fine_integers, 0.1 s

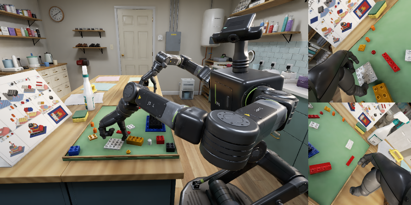R 445 -286 116, -4 -1 -100, 99 10 -4, 70, tips 15 4 124, 24 89 125, 6 90 125, -10 40 66, -21 39 60. L 613 114 44, 0 0 -100, -97 26 0, 43, tips 16 -7 119, 15 -87 120, 6 -44 74, -10 -40 66, -21 -39 60. Base. Camera 513 646 392, -11 -93 -35, -99 11 1
44527,-28573,11559,-20894,-23103,511,7026,1530,417,12439,2398,8928,12511,641,8958,12520,-1004,4033,6595,-2118,3888,5974,61299,11417,4378,-19127,24915,-25,4318,1558,-713,11886,1529,-8675,11952,573,-4387,7412,-984,-4033,6606,-2113,-3925,5952,0,0,0

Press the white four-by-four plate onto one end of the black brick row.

44551,-28569,11537,-20885,-23093,517,6997,1538,428,12441,2401,8914,12512,622,8977,12497,-1005,4032,6499,-2097,3928,5957,61274,11387,4333,-19139,24909,-30,4342,1501,-706,11798,1555,-8690,11912,571,-4395,7412,-991,-4054,6561,-2084,-3929,5956,7,-14,1
